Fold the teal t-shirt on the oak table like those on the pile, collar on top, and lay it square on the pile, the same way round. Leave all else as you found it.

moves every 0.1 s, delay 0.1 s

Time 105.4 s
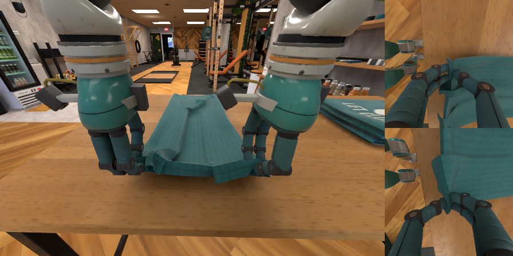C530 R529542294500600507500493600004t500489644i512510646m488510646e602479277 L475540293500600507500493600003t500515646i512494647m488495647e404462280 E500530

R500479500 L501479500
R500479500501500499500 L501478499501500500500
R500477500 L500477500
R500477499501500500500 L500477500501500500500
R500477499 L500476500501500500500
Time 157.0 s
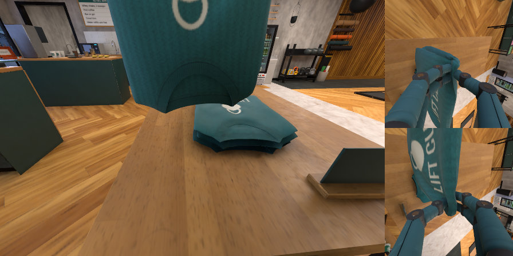C530 R522446322500581559500441581003t500492644i512514647m488513647e588425272 L471444321500581559500441581001t500516645i512498646m488498646e402419263 E500530

B510466500
B509468499
B508470499
B508472500
B507475500
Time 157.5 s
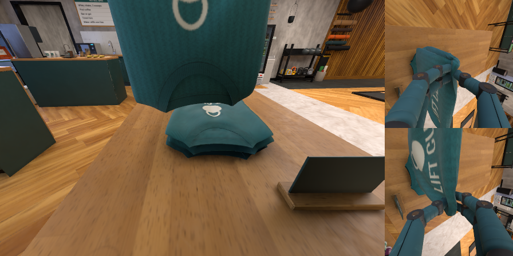C530 R522446322500581559500441581003t500492644i512514647m488513647e588425272 L471444321500581559500441581001t500516645i512498646m488498646e403419263 E500530

B506479500
B505483500
B504487500
B502491500
B501495500
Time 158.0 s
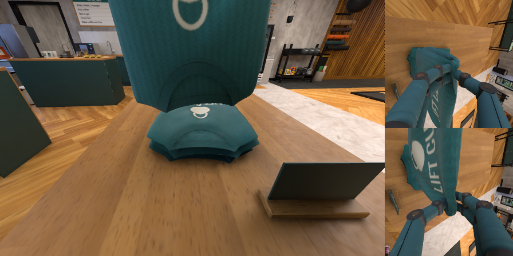C530 R522446322500581559500441581003t500492644i512514647m488513647e589425272 L471444321500581559500441581001t500516645i512498646m488498646e404419263 E500530

hold
hold
hold
hold
hold
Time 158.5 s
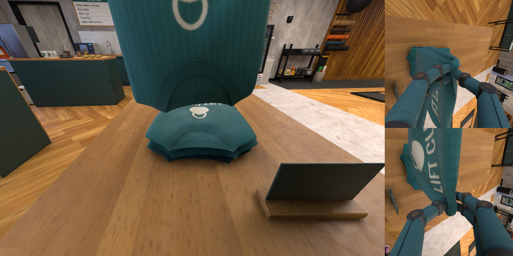C530 R522446322500581559500441581003t500492644i512514647m488513647e590425272 L471444321500581559500441581001t500516645i512498646m488498646e404419264 E500530

hold
hold
hold
hold
hold
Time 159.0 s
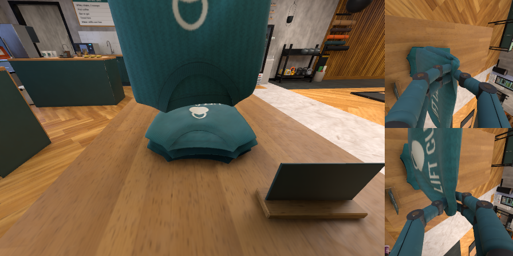C530 R522446322500581559500441581003t500492644i512514647m488513647e590425272 L471444321500581559500441581001t500516645i512498646m488498646e404419264 E500530

hold
hold
hold
hold
hold
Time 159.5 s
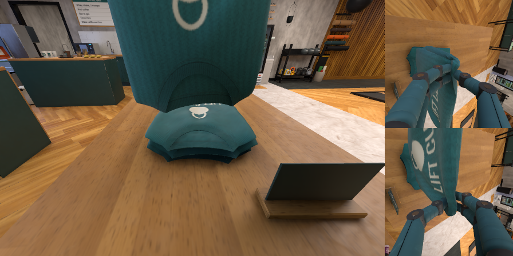C530 R522446322500581559500441581003t500492644i512514647m488513647e590425273 L471444321500581559500441581001t500516645i512498646m488498646e404419264 E500530

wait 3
R499500499 L499500499 B501500500
R498500497 L498500497 B503499500
R497500495 L497500495 B505498500
R497500493 L497500493 B507496500
R496500491 L496499491 B509495500
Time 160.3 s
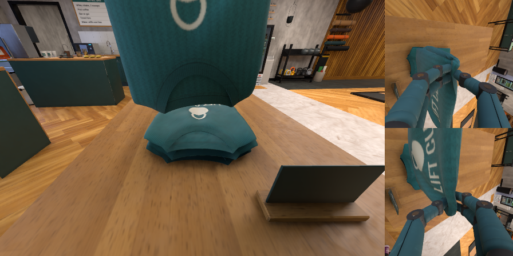C530 R521446320500581559500441581003t500492644i512514647m488513647e590424272 L470444319500581559500441581001t500516645i512498646m488498646e403419263 E500530

R496500489 L496499490 B510495500
R495500488 L495500489 B512494500
R493500487 L493500487 B513494500
R493501488 L493500487 B513493500
R493501487 L493500487 B513493500
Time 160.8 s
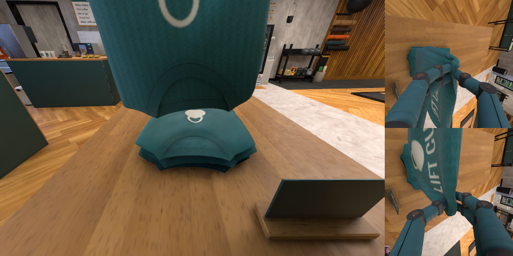C530 R518446314500581559500441581003t500492644i512514647m488513647e588423271 L467444313500581559500441581001t500516645i512498646m488498646e399419259 E500530

R494499486 L494499486 B513493500
R494499487 L494499487 B513494500
R494500488 L494500489 B512495500
R495500490 L495500490 B510495500
R496500491 L495500491 B509495500
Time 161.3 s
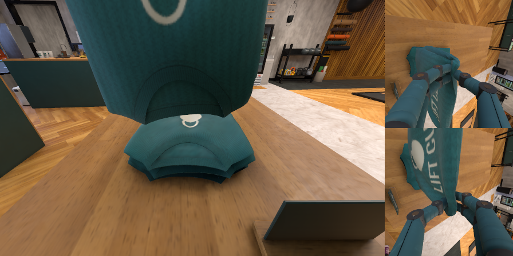C530 R514446307500581559500441581003t500492644i512514647m488513647e586421271 L464444306500581559500441581001t500516645i512498646m488498646e395419255 E500530

R497500492 L497499492 B507496500
R498500495 L498499495 B505498500
hold
hold
R499499499
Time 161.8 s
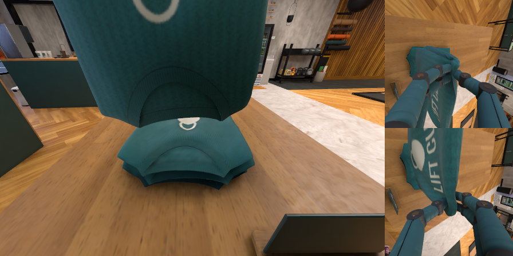C530 R513446304500581559500441581003t500492644i512514647m488513647e585420272 L462444304500581559500441581001t500516645i512498646m488498646e393419254 E500530

hold
L501500500
hold
hold
hold
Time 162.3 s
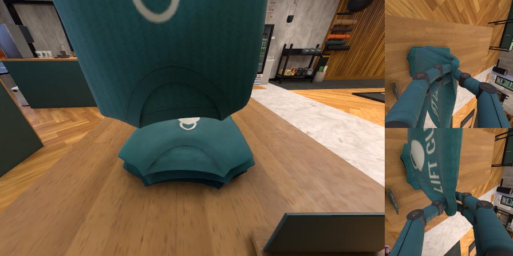C530 R513446304500581559500441581003t500492644i512514647m488513647e584420272 L463444304499581559500441581001t500516645i512498646m488498646e394419254 E500530

hold
L500500500
hold
hold
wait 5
R501502498 L501501498
